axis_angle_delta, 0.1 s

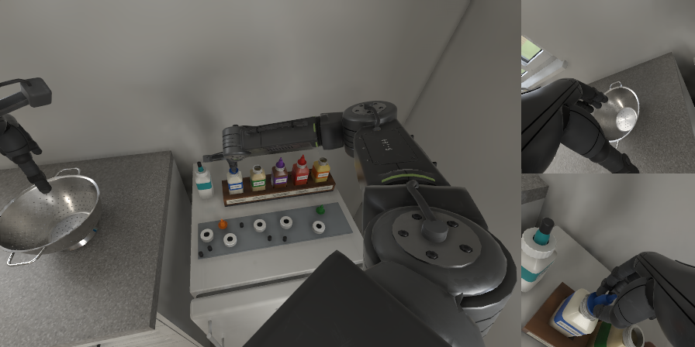R 569 -342 151, 0 0 -100, 85 -52 0, 9, tips 13 28 104, 20 49 105, 5 49 106, -8 36 47, -18 35 43. L 510 31 448, 0 0 -100, -100 0 0, 81, tips 13 10 103, 18 -89 104, 3 -90 105, -11 -90 102, -24 -88 86. Base. Head -42 47. Camera 114 -55 691, 51 -45 -73, -67 -75 0

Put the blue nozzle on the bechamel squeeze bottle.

right position: 0.1 0.0 -0.4; rotation: 0.23 -0.97 -0.07 0.1; gripper: 0.0; thumb: 0.0 1.1 -0.4; index: -0.1 -0.5 -0.2; middle: 0.0 -0.6 -0.3; ring: 0.0 -0.1 0.1; little: 0.0 0.0 0.0
left position: 0.0 0.0 0.0
base: 0.0 0.0 0.0
head: 0.1 -0.1
